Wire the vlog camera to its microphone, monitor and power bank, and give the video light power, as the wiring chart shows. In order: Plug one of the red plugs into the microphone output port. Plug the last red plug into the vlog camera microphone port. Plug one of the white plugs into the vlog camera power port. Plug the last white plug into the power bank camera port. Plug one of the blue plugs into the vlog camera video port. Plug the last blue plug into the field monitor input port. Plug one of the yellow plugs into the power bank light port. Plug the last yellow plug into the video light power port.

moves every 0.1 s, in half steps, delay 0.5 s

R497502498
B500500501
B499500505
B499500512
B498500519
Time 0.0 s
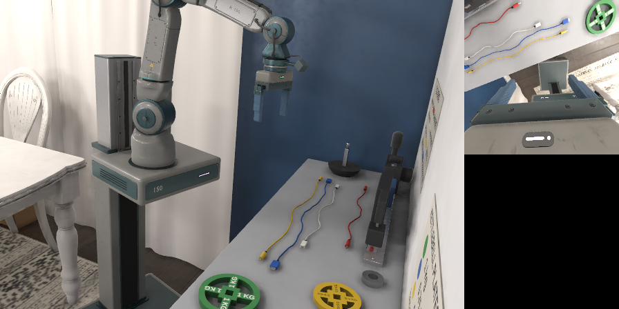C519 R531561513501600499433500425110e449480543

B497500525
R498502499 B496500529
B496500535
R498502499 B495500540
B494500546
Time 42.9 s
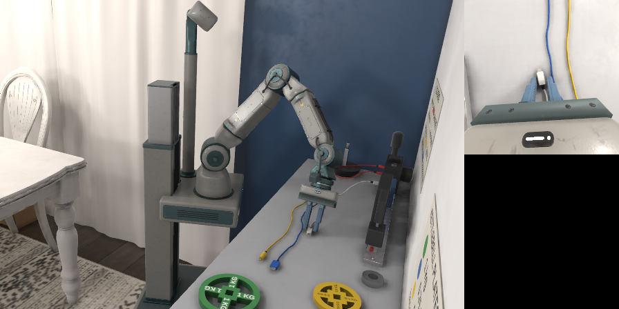C519 R569647507481591462411500546021e548547596

hold
hold
hold
R497502498
R497486498
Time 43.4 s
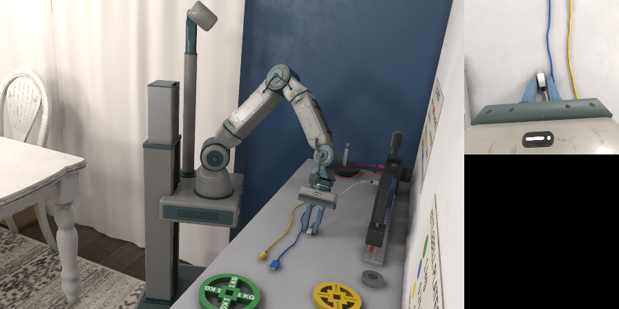C519 R568647507481591462411500545013e548547595

R500464500500500500500
R515432514500490500500
R530418531500476500500
R553434559500454500500
R576464582500436500500
R588488597500428500500
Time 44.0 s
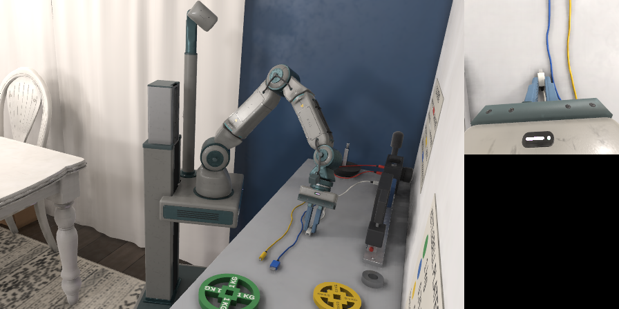C519 R568644506481591462411500546013e546546596

R590496598500426500500
R588500597502426501500
R589502600502426501500
R588502602503426499500
R588502604503426499500
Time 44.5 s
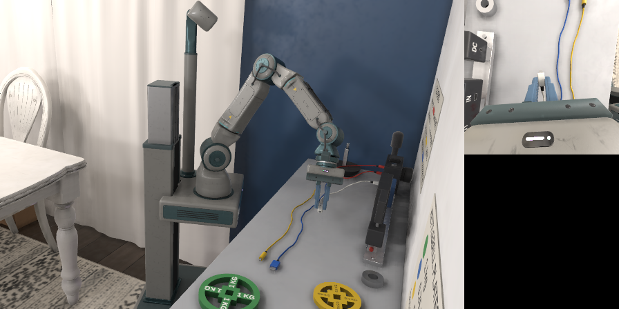C519 R583631523498590457400500504013e531536604

R589500603501426498500
R592504597501428498500
R593510577503438499500
R590516551503450499500
R572518521501470498500
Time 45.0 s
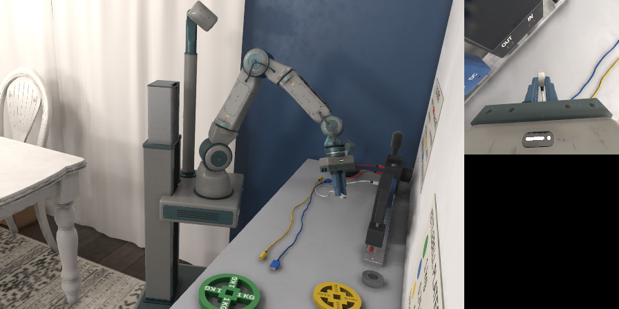C519 R606631549524591466419499441013e525533605

R545514500
R521508492
hold
R502500497500500500500
R499498497
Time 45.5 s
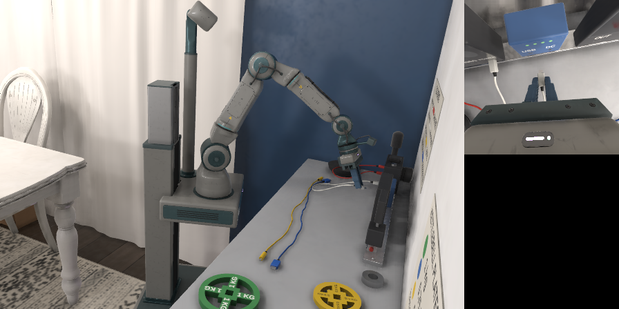C519 R627633566538591481456500410013e533537602

hold
hold
R503500495
R508500491
R511500490
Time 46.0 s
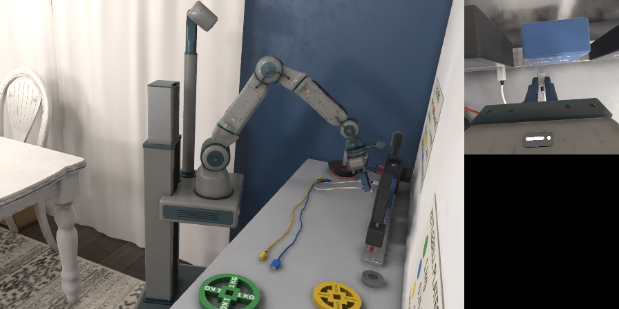C519 R631634565539590482458500409013e536539601

R511502493
R511502493
R511500493
R511500493
R517500492
